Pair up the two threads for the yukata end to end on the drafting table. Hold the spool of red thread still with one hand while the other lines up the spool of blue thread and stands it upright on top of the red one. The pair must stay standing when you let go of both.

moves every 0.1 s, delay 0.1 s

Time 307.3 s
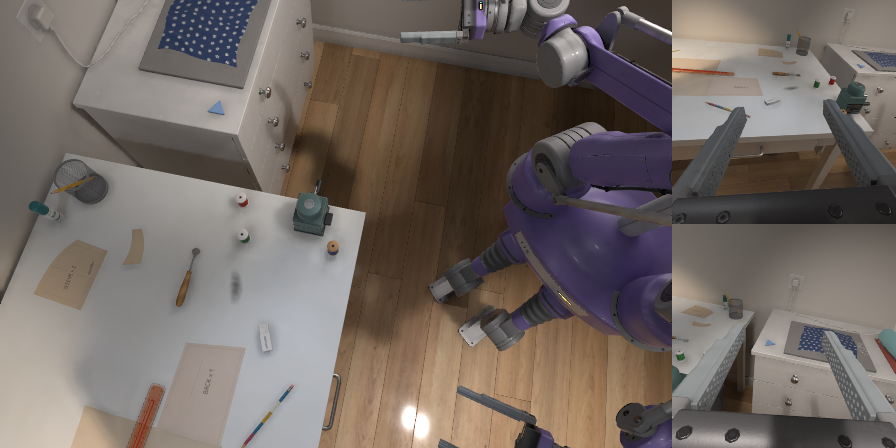C573 R533663402401512507507495600080e623618307 L548690227412525540535477591080e654611260

hold
R494502502500499499500 L498501505
R484506505500497499496 L494504512499501499496
R471511507500494498500 L490507523497501498500
R460517507500491497497 L486510532496501498495
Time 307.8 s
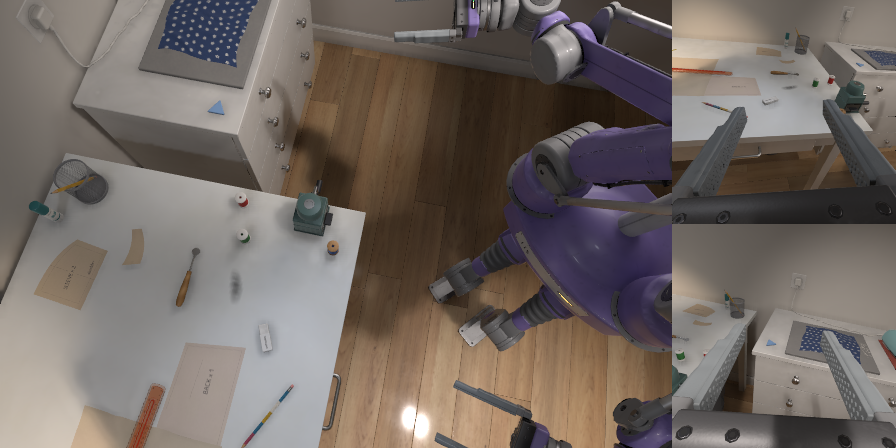C573 R526665403401514503502495600076e621614316 L546691232412527540535478591076e655611261

R455523504500489496500 L484512537496502498500
R454527498500488495500 L484513538496502497500
R456529490500488495500 L484514537496502497500
R459530485500489495496 L485515537496501498497
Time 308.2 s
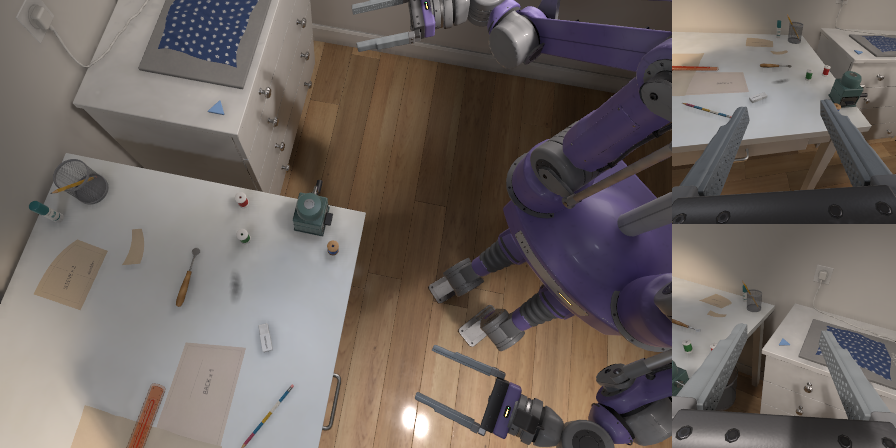C573 R507676402403520486485495599074e610610339 L539697248415532541537482591074e655611262

R463532480500489496500 L485516536496502498500
R466533477500489496500 L485517536496502497500
R468534474501489495500 L485518536496502497500
R470535471501489495496 L486518536496502497496
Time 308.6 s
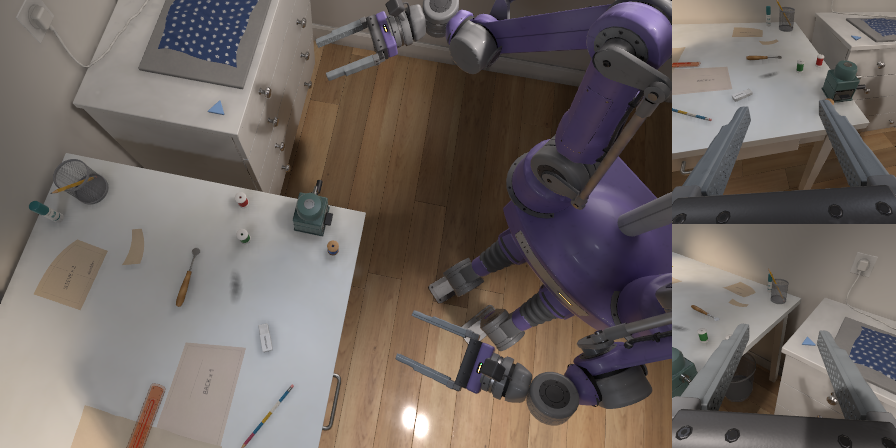C573 R491690393408526471469496595070e597613352 L533704264417538541538487591071e650612261

R472535470500489496500 L486519534496502498500
R473535469500490496500 L486520534496502498500
R474535468500490496500 L485521534496501497500
R475535468500490496497 L485522534496501497496
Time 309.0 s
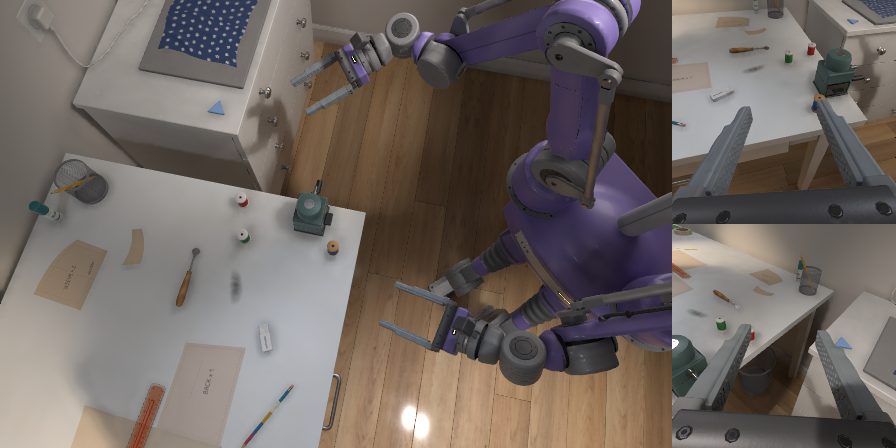C573 R480705379415531457455498589066e583619359 L526713278419543540540491591067e641614261

R476535468500491497500 L485523533496502497500
R476536468500493497500 L485523532496502497500
R476536469500496498500 L485524531496502498500
R476536470501498499496 L485525530496502498497
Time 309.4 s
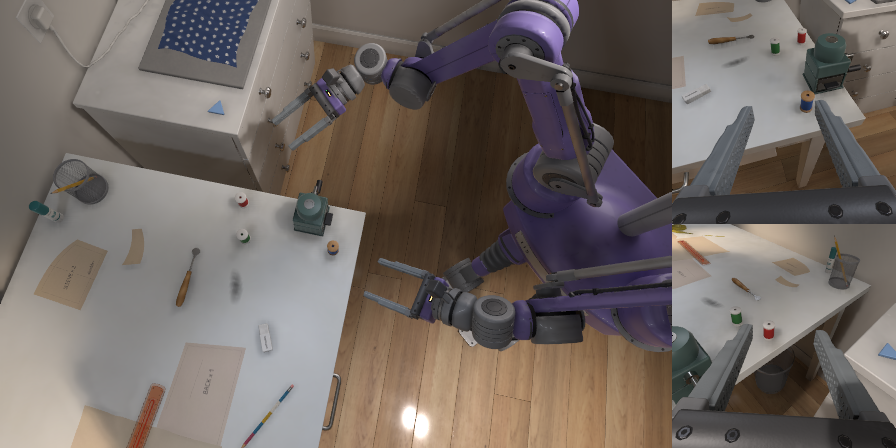C573 R469721366421534449446500584063e569628362 L520723292422548539542495591063e629619264

R475536472 L484527529496502497500
R474536473500500500500 L484527528496502497500
R474534476 L485526526497502497500
R477531479500500500496 L486524522497501498496
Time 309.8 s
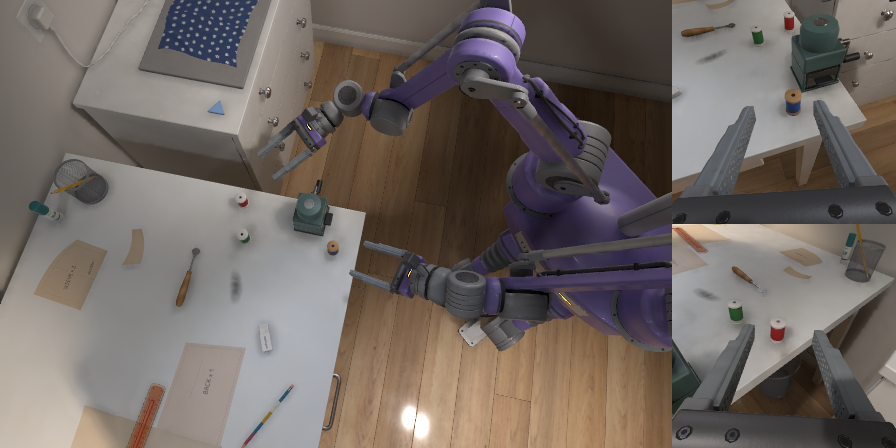C573 R458736354421534448445500584059e556640361 L513734304425553538544498590060e617626269

R482525484 L489520517497501498500
R486518490 L492514512
R491510495 L495508507
hold
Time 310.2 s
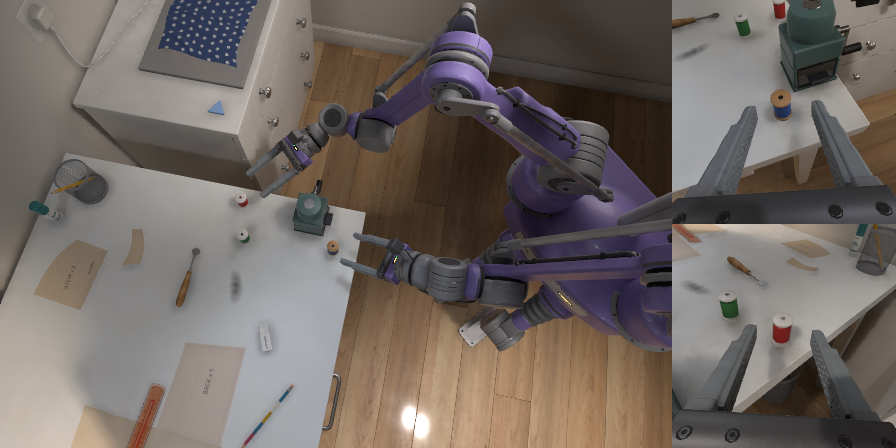C573 R452744349421534448445500584055e550647359 L509741310426556538545500589056e611631273

R500500499
hold
R500500500500500500497 L500500500500500500497
R495505497 L495505501
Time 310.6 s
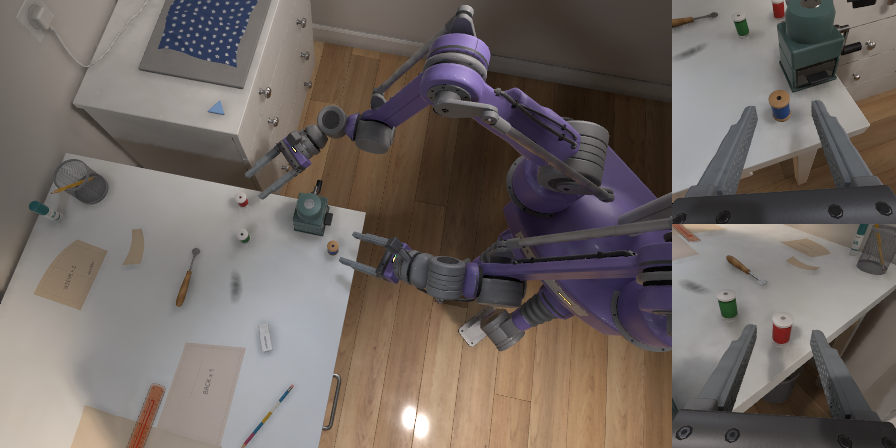C573 R452744349421534449445500584055e550647359 L509741310426556538545500589055e611631273

R487513491500500500494 L487512502499500500494
R480519486 L481517504
R478520484500501499489 L480518506500501499490
R481516486 L484515507
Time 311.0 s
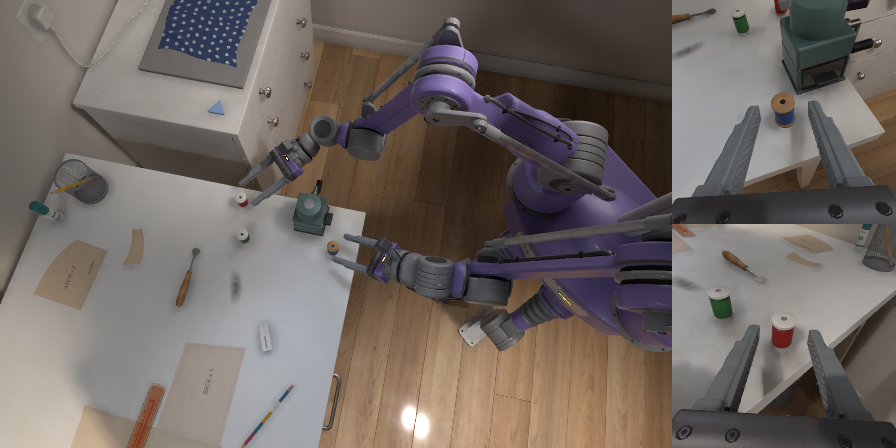C573 R444751344421534449445500584039e545654357 L502747312426556538546500589039e605637274

R487510491500500500500 L489511505500500500500
R493505495 L494506503
hold
hold
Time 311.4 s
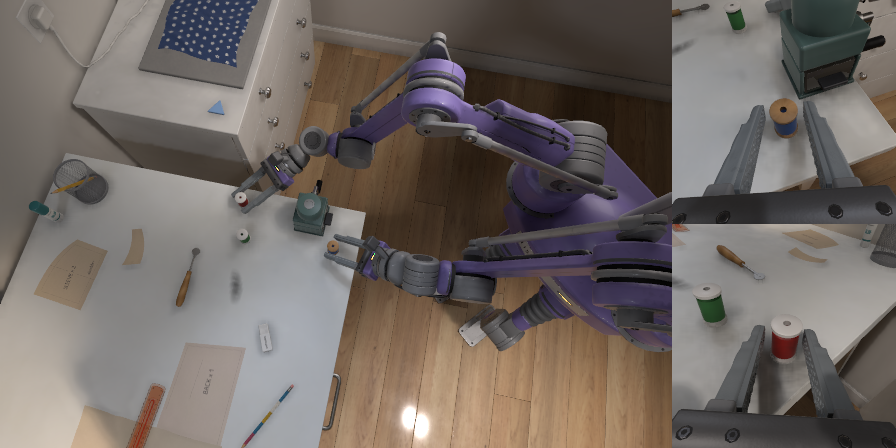C573 R441754341421534449445500584038e544658356 L499750313426556538546500589039e602641275

R500500500500500500475 L500500500500500500486
L500500500
hold
hold
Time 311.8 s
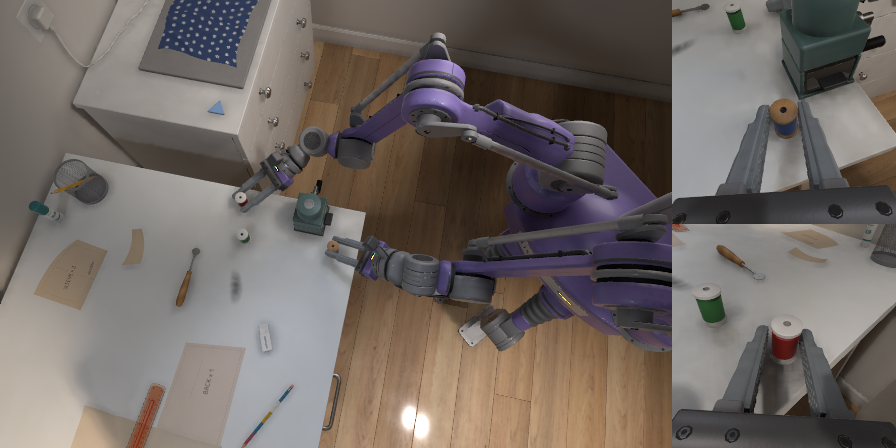C573 R441754341421534449445500584017e543658356 L499750313426556538546500589027e602641275

L500500500500500500495
R500499500500500500495
hold
hold
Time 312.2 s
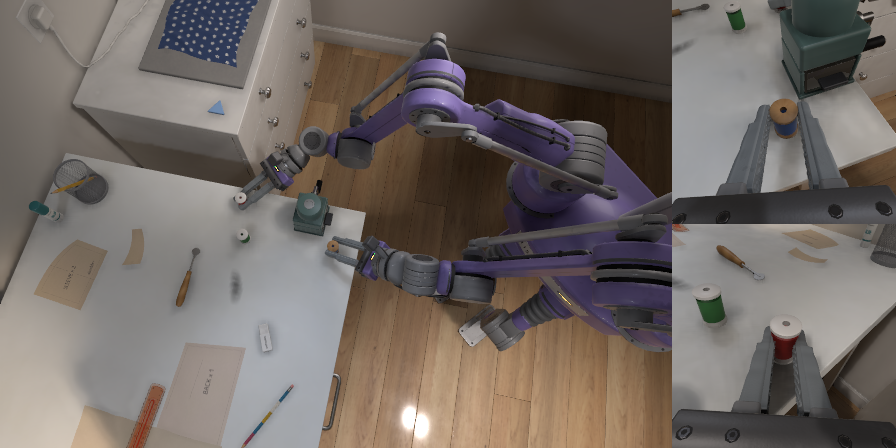C573 R441754341421534449445500584016e544658356 L499750313426556538546500589027e602641275

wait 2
L500490500
L499479500
L495466502
L490457505
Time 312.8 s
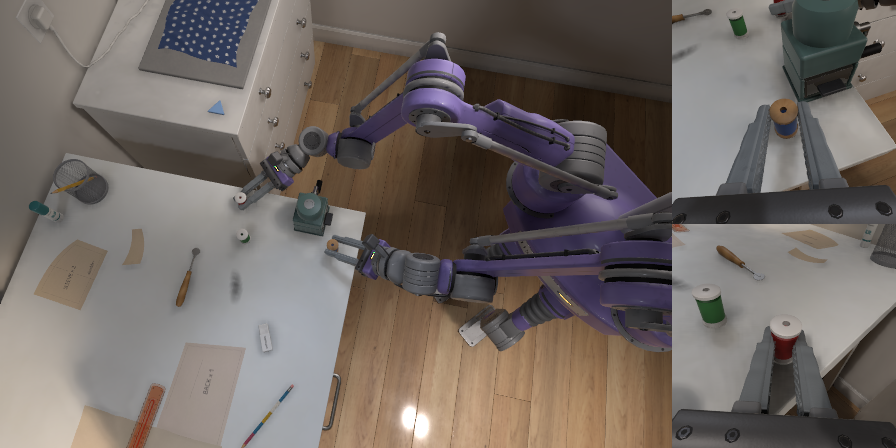C573 R441754341421534449445500584016e544658356 L499744313427557538546500589027e607635274

L484455509500499500500
L478459512
L471465516500499501500
L465472519
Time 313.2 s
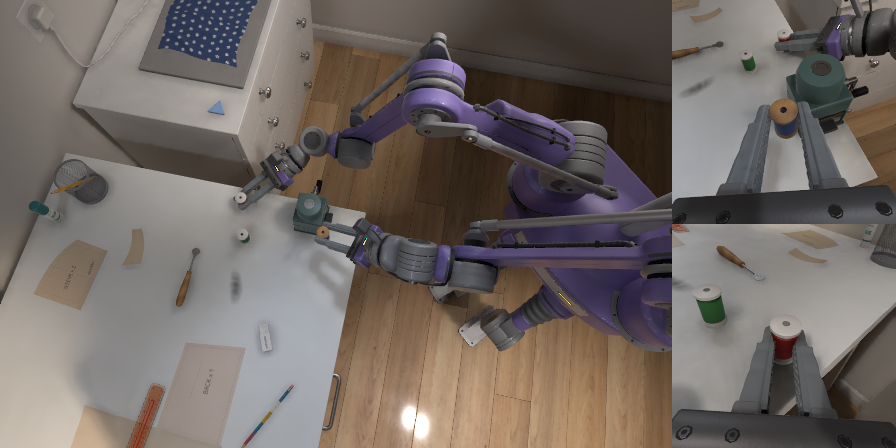C573 R441754341421534449445500584016e544658356 L491726317427557537545500589027e613630275

L460480522501499501500
L458488523501498501500
L457495523
L456501523
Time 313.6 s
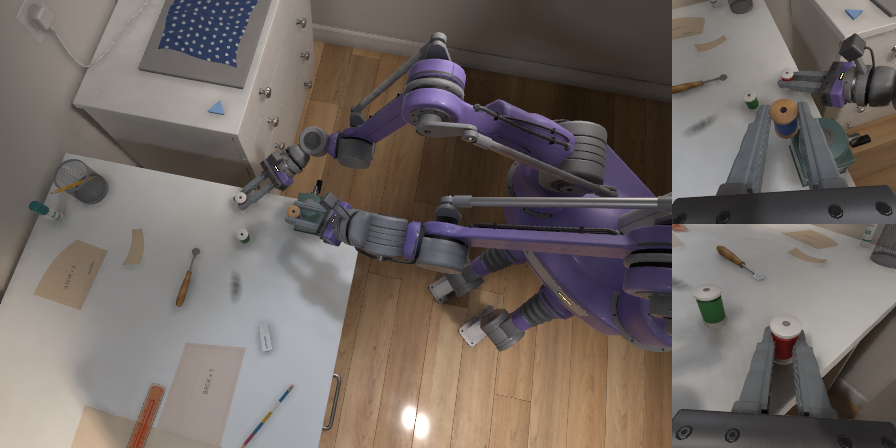C573 R441754341421534449445500584016e544657356 L474719327425556536543500590027e605637280

L457508523500499500500
L458514522
L460519522500499501500
L463524520500499501500
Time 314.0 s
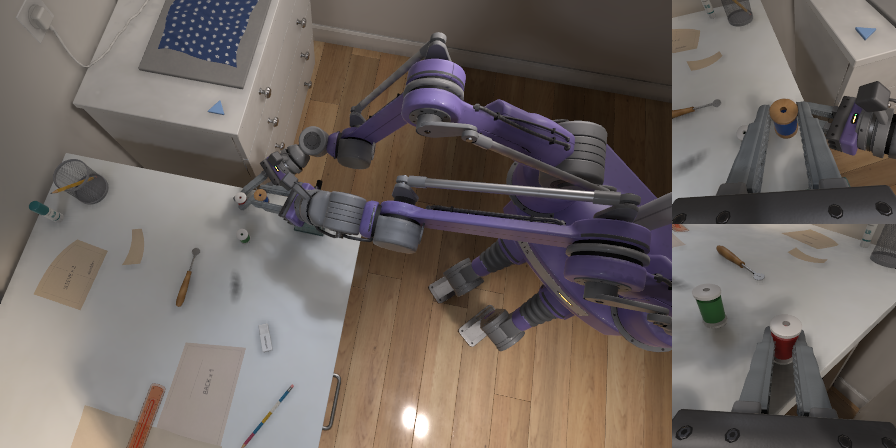C573 R441754341421534449445500584016e544657356 L455723336425557535542500591027e594656287

L470526517
L477525512500499501500
L485521507
L491515504500499500500
